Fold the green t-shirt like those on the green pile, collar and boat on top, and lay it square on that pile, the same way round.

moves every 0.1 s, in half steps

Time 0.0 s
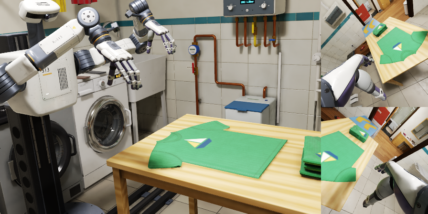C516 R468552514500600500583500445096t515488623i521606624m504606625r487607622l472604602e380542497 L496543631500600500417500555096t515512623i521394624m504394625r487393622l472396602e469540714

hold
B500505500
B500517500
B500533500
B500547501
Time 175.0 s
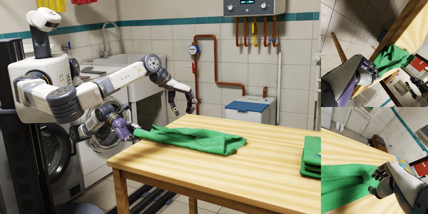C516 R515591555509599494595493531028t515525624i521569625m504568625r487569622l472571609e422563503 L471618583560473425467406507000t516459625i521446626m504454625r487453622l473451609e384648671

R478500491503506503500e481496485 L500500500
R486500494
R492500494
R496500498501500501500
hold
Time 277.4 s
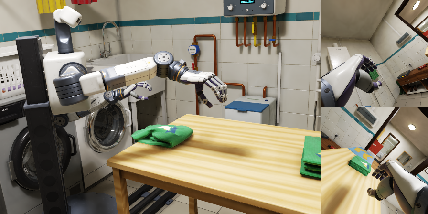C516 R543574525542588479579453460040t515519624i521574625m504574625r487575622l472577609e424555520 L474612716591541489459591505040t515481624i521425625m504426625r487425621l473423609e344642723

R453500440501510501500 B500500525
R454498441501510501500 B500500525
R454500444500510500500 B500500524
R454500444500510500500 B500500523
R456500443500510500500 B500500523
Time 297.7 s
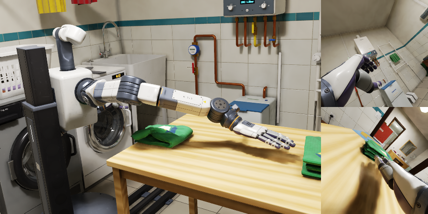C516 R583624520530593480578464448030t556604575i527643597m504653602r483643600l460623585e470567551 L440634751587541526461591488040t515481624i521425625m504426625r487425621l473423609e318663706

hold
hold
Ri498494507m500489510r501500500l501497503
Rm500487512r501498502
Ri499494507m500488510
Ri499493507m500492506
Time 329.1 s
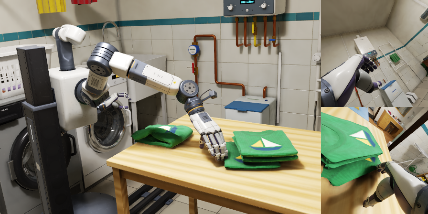C516 R538617520503600499552498414096t515488623i521612622m504606625r488606622l472605602e447538553 L440634751587541526461591488040t515481624i521425625m504426625r487425621l473423609e318663706

R482518498505490506500i497483505
R482518498505492506500i497481506
R483518499505492506500i498481506
R483518499505490506500i498480506
R483518499505490506500i498478506
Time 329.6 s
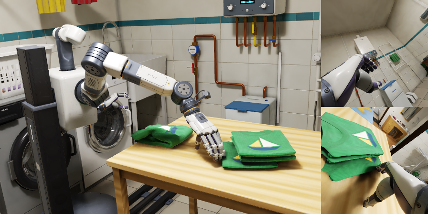C516 R535617520503600499561497421096t515488623i520611622m504606625r488606622l472605602e443537551 L440634751587541526461591488040t515481624i521425625m504426625r487425621l473423609e318663706

R483520499505490506500i498478506
R482520501505490506500i498477506
R482520501505490506500i498477506
R482520501505490509500i498476506
R482520501505490509500i499475506
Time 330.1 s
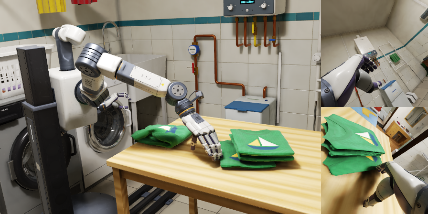C516 R532617519503600499568497427096t515488623i520609623m504606625r488606622l472605602e438538550 L440634751587541526461591488040t515481624i521425625m504426625r487425621l473423609e318663706

R482522501505490509500i499475506
R483522502507490507500i499475506
R483520502507490507500i499475506
R484522501505490509500
R487520501504488507500i501489502
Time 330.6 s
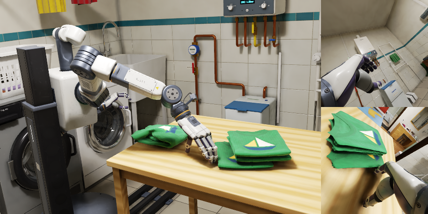C516 R528620519501600501574500433093t515488623i519585629m504606625r488606622l472605602e434539548 L441634751587541526461591488040t515481624i521425625m504426625r487425621l473423609e318663706

R490504498503488503500i502514497
R486500499501488501500i502518496
R487506498501490501500i501519495
R490512498500490500500i501511497
R492514500500492500500
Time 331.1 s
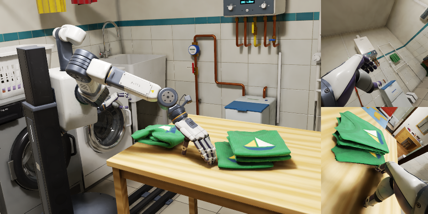C516 R525620519501600501580500440096t515488623i521603625m504607625r488606622l472605602e430541546 L440634751587541526461591488040t515481624i521425625m504426625r487425621l473423609e318663705

R492516500501494501500
hold
hold
Rm499497502
Rm499497502
Rm499496502
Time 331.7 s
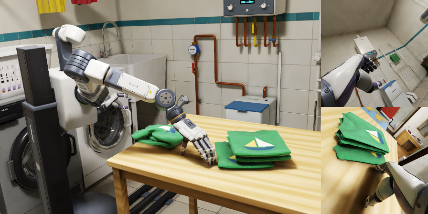C516 R525621519502600501581499442096t515488623i521605624m504608625r488606622l472605602e428542546 L440634751587541526461591488040t515481624i521425625m504426625r487425621l473423609e318663705

hold
hold
Rm499495502
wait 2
R494504500503500506500m499494502
R492490500503498506500
R490470501503498506500
R493446501501496504500m500497500
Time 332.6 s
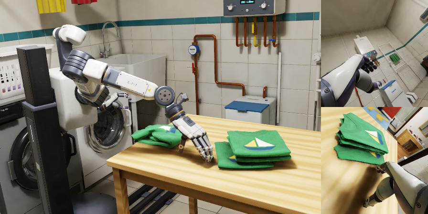C516 R523617519500600501582501443096t515488623i521605624m503602627r488606622l472605602e426541546 L441634751587541526461591488040t515481624i521425625m504426625r487425621l473423609e318663705

R501428501500492500500m501502499
R513424502497488497500m501504499
R531428504497488494500
R546436506497488494500m500502499
R560448510496486493500
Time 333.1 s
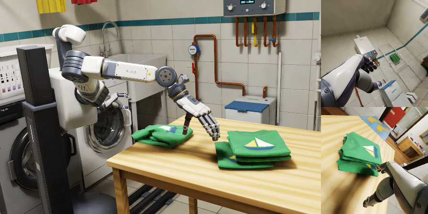C516 R530599520503600499587497452096t515488623i521605624m504606625r488606622l472605602e425541546 L440634751587541526461591488040t515481624i521425625m504426625r487425621l473423609e318663705

R569462510495486491500
R576480509496486493500
R582494506496486493500
R585502504498488491500
R583504502498488491500e569530502
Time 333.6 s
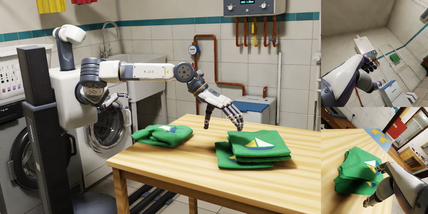C516 R550596521510599497592490462096t515488623i521605624m504606625r488606622l472605602e439548544 L441634751587541526461591488040t515481624i521425625m504426625r487425621l473423609e318663705

R582502501499490493500
R582502501497490494500
R584504499497490494500
R582504498496490493500
R575504496497492494500
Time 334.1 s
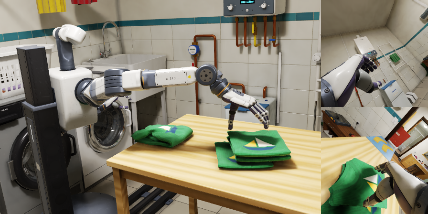C516 R570596521515599496595485471096t515488623i521605624m504606625r488606622l472605602e458558547 L441634751587541526461591488040t515481624i521425625m504426625r487425621l473423609e318663706

R568502497497492494500
R558502498499494496500e565534535
R544502498499496496500
R533500497
R527500497500498497500
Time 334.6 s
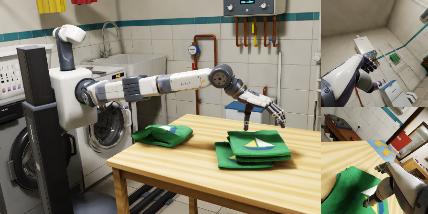C516 R582597520517598496595482475096t515488623i521605624m504606625r488606622l472605602e474566555 L440634751587541526461591488040t515481624i521425625m504426625r487425621l473423609e318663705

R524502497500498497500
R523504498
R520502501499498499500
hold
R506500500
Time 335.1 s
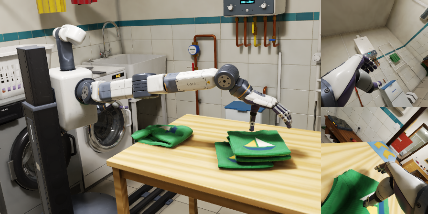C516 R586598520518598496595481477096t515488623i521605624m504606625r488606622l472605602e482566562 L441634751587541526461591488040t515481624i521425625m504426625r487425621l473423609e318663705

hold
hold
hold
Rt514497499m500493500r500495500l500495503
Rt516487495i500501500m500488501r500493501
Rt514484492m500489500r500493501
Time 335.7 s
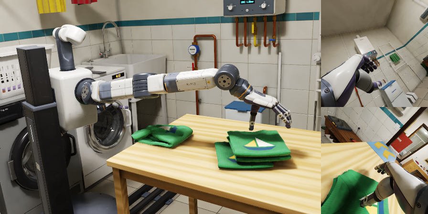C516 R587597520518598496595481477096t526483621i521605624m504600625r488602622l472601604e482566562 L440634751587541526461591488040t515481624i521425625m504426625r487425621l473423609e318663705

Rt512487492i500502499r500494500
Rt513494495r500495499
Rt511498497i500503499r500496499
Rt511499496i500504498
Rt514497494i500503499
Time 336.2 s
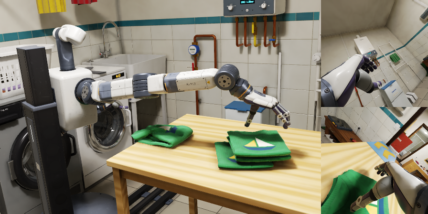C516 R587597520518598496595481477096t545471613i521606624m504594625r488594622l472600605e482566562 L440634751587541526461591488040t515481624i521425625m504426625r487425621l473423609e318663705

Rt514500495
Rt512501496
Rt513500493
Rt513500493i500499500
Rt513501493i500499500
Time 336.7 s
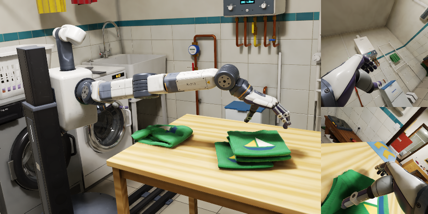C516 R587597520518598496595481477096t568473604i521607624m504594625r488594621l472600605e482567562 L440634751587541526461591488040t515481624i521425625m504426625r487425621l473423609e318663705

Rt512513499i500498500
Rt513523499i500495501
Rt512522498i500493501
Rt507517498i500493501
Rt502510499i500494501
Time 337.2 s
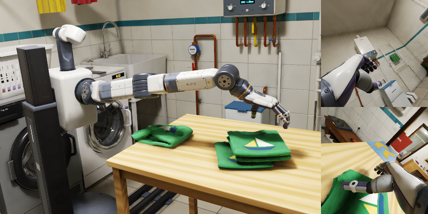C516 R587598520518598496595481477082t587500601i521599625m504594625r488594621l472600605e482567562 L440634751587541526461591488040t515481624i521425625m504426625r487425621l473423609e318663705

Rt502505498i500495500
Rt502502498i500496500
Rt503501498
Rt503501497
Rt505502495
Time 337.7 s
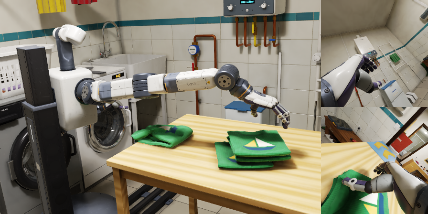C516 R587597520518598496595481477073t590505598i521593625m504594625r488594621l472600605e482567562 L440634751587541526461591488040t515481624i521425625m504426625r487425621l473423609e318663705

Rt506503494
Rt507503493
Rt507503493
Rt507503493
Rt506503492
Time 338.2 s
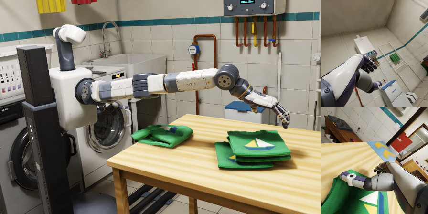C516 R587597520518598496595481477069t601510587i521593625m504594625r488594621l472600605e482567562 L440634751587541526461591488040t515481624i521425625m504426625r487425621l473423609e318663705

R501502501t506504492
R504504504500498500500t507505490
R507506505t508506487
R507506505t507506486
R507506505t506506487
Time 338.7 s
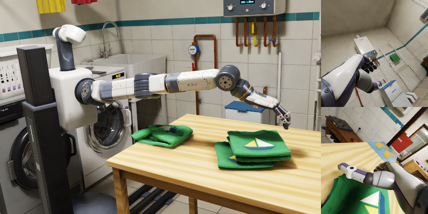C516 R588599521518598496596481477060t613518570i521593625m504594625r488594621l472599605e484567564 L441634751587541526461591488040t515481624i521425625m504426625r487425621l473423609e318663705

R507506507t504505489
R508508506499498499500t503505491
R508508506t502504492
R508508506t502503494
R507506505
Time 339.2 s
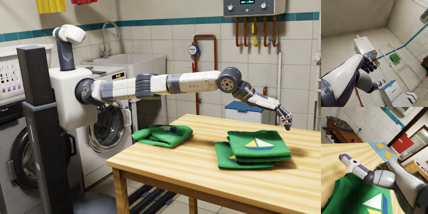C516 R590600522519598496596481478053t618525554i521593625m504594625r488594621l471598605e485568565 L440634751587541526461591488040t515481624i521425625m504426625r487425621l473423609e318663705

R506504503t501502497
R504502504
R503502503t500502497
hold
Rt500501497
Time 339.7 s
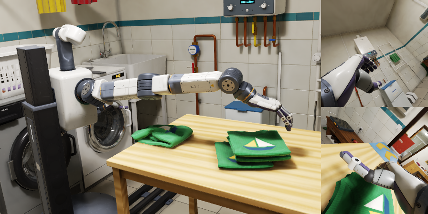C516 R590601523519598496596481478051t619528550i521593625m504594625r488594621l471598605e486568566 L440634751587541526461591488040t515481624i521425625m504426625r487425621l473423609e318663705

Rt501501497
Rt501501497
Rt501502497
R500502500
R500506500t500502498
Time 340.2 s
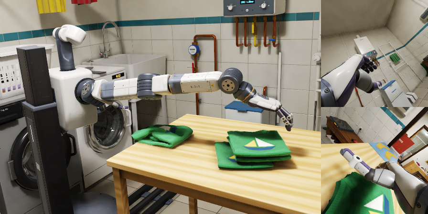C516 R591601523519598496596481478049t620530546i521593625m504594625r488594621l471598605e486568566 L440634751587541526461591488040t515481624i521425625m504426625r487425621l473423609e318663705

R500508500t500501497
R500510500t500501497
R500512500t500501497
R500514500t500501497
R500514500t500501497
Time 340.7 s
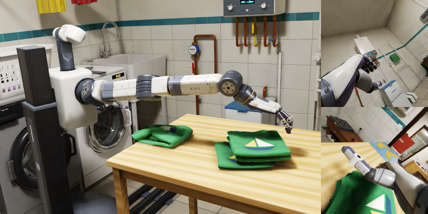C516 R591604523519598496596481478046t620532541i521593625m504594625r488594621l471598605e485569565 L440634751587541526461591488040t515481624i521425625m504426625r487425621l473423609e318663705

R500514500500498500500t501501499
R500512500
R499512499t500500501
R500512500t500499502
R500512500t500500501
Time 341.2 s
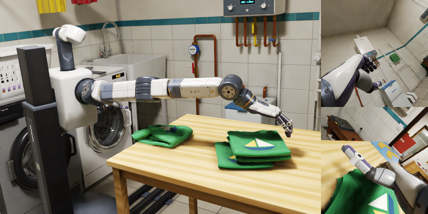C516 R590607523519598496596480479046t621532541i521593625m504594625r488594621l471598605e484571563 L440634751587541526461591488040t515481624i521425625m504426625r487425621l473423609e318663705

R501514501t500500499
R500514500t500501499
R500512500
R500510500
R500512500
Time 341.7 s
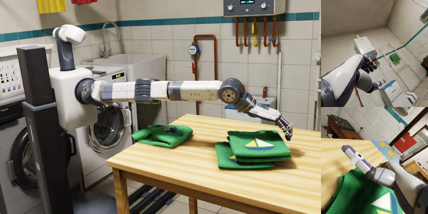C516 R591610523519598496596481479046t621533541i521593625m504594625r488594621l471598605e484572563 L440634751587541526461591488040t515481624i521425625m504426625r487425621l473423609e318663705

R500512500
R500514500
R499512499
R499512499
R500512500
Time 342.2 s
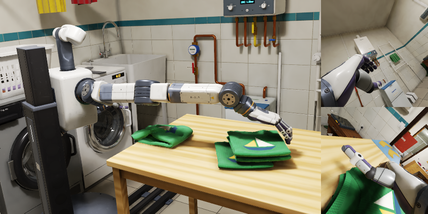C516 R590613523519598496596481479046t621533541i521593625m504594625r488594621l471598605e483573562 L441634751587541526461591488040t515481624i521425625m504426625r487425621l473423609e318663705

R500512500
R500512500
R500512500
R500514500
R500514500
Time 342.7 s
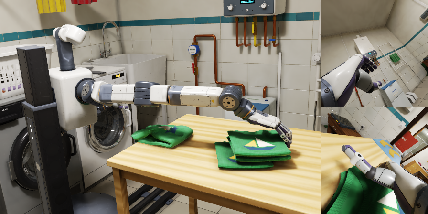C516 R590616523519598496596480479046t621533541i521593625m504594625r488594621l471599605e483574561 L440634751587541526461591488040t515481624i521425625m504426625r487425621l473423609e318663705

R500514500l497501500
R500514500l497501500
R500514500l497500500
R499514499l497498501
R499514499l498497502
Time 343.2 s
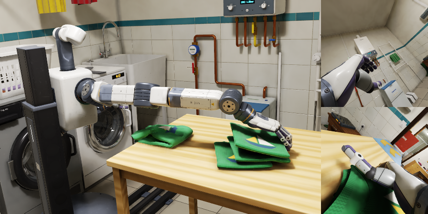C516 R590619523519598496596481479046t621533541i521593625m504594625r488594621l468599605e483576561 L440634751587541526461591488040t515481624i521425625m504426625r487425621l473423609e318663705

R500510500l498498501
R501508501l499499500
Rl499500500
Rl501502500
Rl502501500
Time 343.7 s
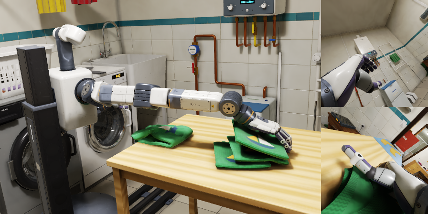C516 R590621523519598496596480479046t621533541i521593625m504594625r488594621l468599605e483576560 L440634751587541526461591488040t515481624i521425625m504426625r487425621l473423609e318663705

Rl503500500
Rl503500500
Rl503499501
R497500500500498503500l501498501
R493500498500496503500l499497502
R492500497500494500500l498495503
R489502497500492500500l499495503
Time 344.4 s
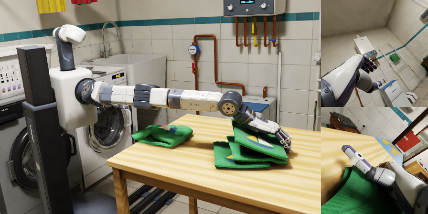C516 R590621523518598496596481482046t621533541i521593625m504594625r488594621l469597606e482577560 L441634751587541526461591488040t515481624i521425625m504426625r487425621l473423609e318663705

R489502497500492500500l499496502
R486504497501492501500l498500500
R486502497501492501500t499501497
R487504498500490500500l497503499
R489506502501490501500l498505498e488536487 Le499500499
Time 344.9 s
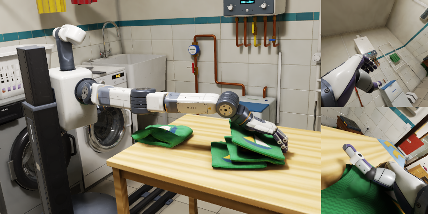C516 R586621522518598497598482489044t620535538i521593625m504594625r488594621l467597606e479580557 L440634751587541526461591488040t515481624i521425625m504426625r487425621l473423609e318663705

R487504504t500501498l499507497e489556488 Le499500499
R489500499500500500500t499503498l501506497
R490500498t499504498i499499501l504502499
R487500495t499501502l505498501
R486500497500502500500t499498505i499498501l505497502
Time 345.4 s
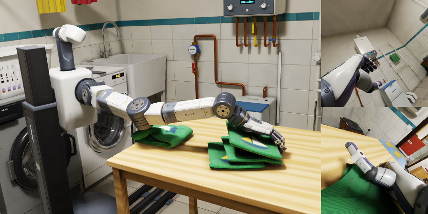C516 R584621523518598498598482491041t619538536i521594626m504594625r488594621l468603603e477592555 L441634751587541526461591488040t515481624i521425625m504426625r487425621l473423609e318663705

R487500498i500497500l503497502
R487500501t500498503l501499501
R487500501t500502497i501498500
R486502499t500501499i502500499l501500500
R487502501i502501499l499500501
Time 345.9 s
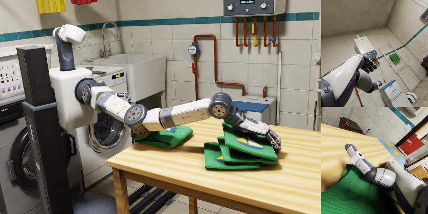C516 R580621522518598498598482490041t618537539i521591625m504594625r488594621l471599605e475598554 L440634751587541526461591488040t515481624i521425625m504426625r487425621l473423609e318663705

R487502501t500499503i501503499l497500501
R489500502i500504500l497499501
R487500501i498502501l498498502
R487500501t499502499l498496502
R489502502t499502499i499498500l498496502
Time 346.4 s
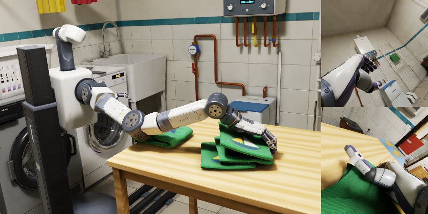C516 R577621523518598498598482490043t618537541i521596625m504594625r488594621l468598606e473602553 L440634751587541526461591488040t515481624i521425625m504426625r487425621l473423609e318663705

R487502504t499501501i500498500l498499501
R487500504t500501498l499501500
R487500501t500501497l500503499
R489502502t500501498l501505498
R491500502t500499501i501499500l502505498
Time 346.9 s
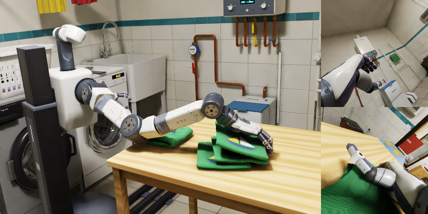C516 R574621523518598498598482490040t617539538i521594625m504594625r488594621l467599605e471606553 L440634751587541526461591488040t515481624i521425625m504426625r487425621l473423609e318663705

R494500503t500498503i501498500l503503499
R496500501t500498503i501497500l504500500
Rt500499502i500497500l503498501
Rt500500502i499497501
Rt500500501i498498501l501499501
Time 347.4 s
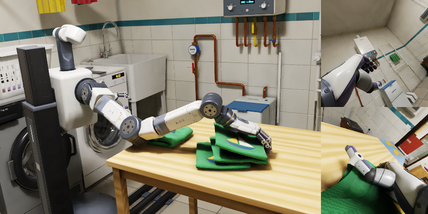C516 R573621524518598498598482490041t618537542i521592625m504594625r488594621l471600604e470607553 L440634751587541526461591488040t515481624i521425625m504426625r487425621l473423609e318663705

Rt500501500i498499501
Rt499502499i499501501
Rt499503498i500502500l499501500
Rt499502499i501502499e507512510
Rt499500501i502502498l500501500e517522522
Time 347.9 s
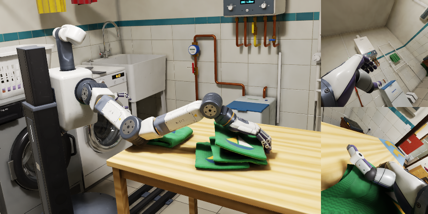C516 R573621523518598498598482490039t617540541i520594626m504594625r488594621l471599605e470608553 L440634751587541526461591488040t515481624i521425625m504426625r487425621l473423609e318663705

Rt499499502i503502498l501501500e523526531
R504506499t500499502i501499500l501500500
R504502499500500500500i499498501
R504502499t500500501
hold
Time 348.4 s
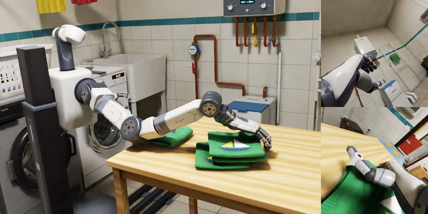C516 R573619524519598498598481490040t616538543i521594625m504594625r488594621l471600604e471608554 L440634751587541526461591488040t515481624i521425625m504426625r487425621l473423609e318663705

hold
R501500499l501500500
R501492499
R503486500
R503482500
hold
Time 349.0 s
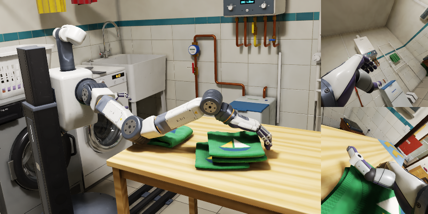C516 R573617524518598498598481490040t616539544i521593625m504594625r488594621l471600604e472607554 L441634751587541526461591488040t515481624i521425625m504426625r487425621l473423609e318663705

hold
hold
hold
L500500500
hold
R500496500 L500496500
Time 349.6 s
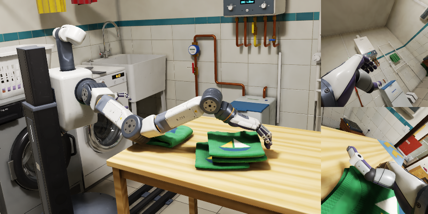C516 R573617524519598498598481490040t616539544i521593625m504594625r488594621l471600604e472606554 L441634751587541526461591488040t515481624i521425625m504426625r487425621l473423609e318663705

R500486500e500484500 L500484500e500486500
R500468500e500468500 L500470500e499468501
R500452500e500454500 L500454500e501456499
R500444500e503448500 L500446500e509458492
R500446500e503450500 L500444500e510458491
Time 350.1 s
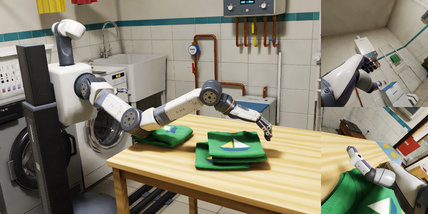C516 R573608524519598498598481490040t616539544i521593625m504594625r488594621l471600605e472598554 L441625751587541526461591488040t515481624i521425625m504426625r487425621l473423609e320656704

R500452500e500454500 L500452500e503456497
R500458500e500456500 L500456500e497454503
R500456500e500454500 L500456500e499454501
R500454500e500454500 L500454500e500454500
R500454500e500454500 L500454500e499454501
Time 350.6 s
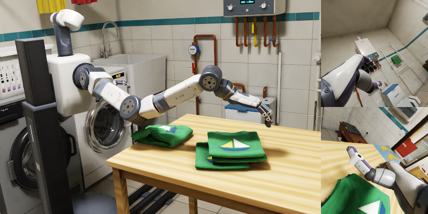C516 R573596524519598498598481490040t616539544i521593625m504594625r488594621l471600604e472586554 L441613751587541526461591488040t515481624i521425625m504426625r487425621l473423609e320645704

R500456500e500456500 L500456500e497454503
R500458500e500458500 L500458500e497454503
R500466500e497462500 L500466500e491452508
R500478500e497472500 L500478500e488460511
hold
